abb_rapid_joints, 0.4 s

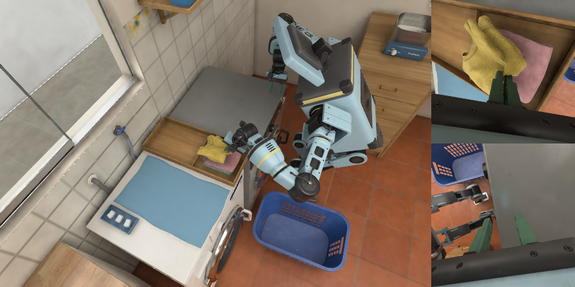R joints 137 35 -86 135 -75 75 18, 330 -54 938, -1 27 -96, 99 -12 -4, 40. L joints 144 86 -95 122 87 -77 117, 486 407 963, 48 -9 -87, -86 15 -48, 4. Torso joints 321. Base. Camera 244 1070 2023, 24 -53 -82, -95 -28 -10
T_ROB_R: MoveAbsJ [137.3,34.8,-86.2,134.8,-75.5,74.7,18.2], vmax, fine, tool0;
T_ROB_R: g_MoveTo 40.0;
T_ROB_L: MoveAbsJ [144.0,85.7,-95.1,121.6,87.1,-76.8,117.4], vmax, fine, tool0;
T_ROB_L: g_MoveTo 3.7;
Set_torso [321.3];
Set_base [0.0,0.0,0.0];

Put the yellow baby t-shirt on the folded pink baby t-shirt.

T_ROB_L: MoveAbsJ [143.2,87.8,-95.3,123.9,85.8,-75.4,117.6], vmax, fine, tool0;
T_ROB_L: g_MoveTo 0.0;
Set_base [-0.1,-0.1,0.0];
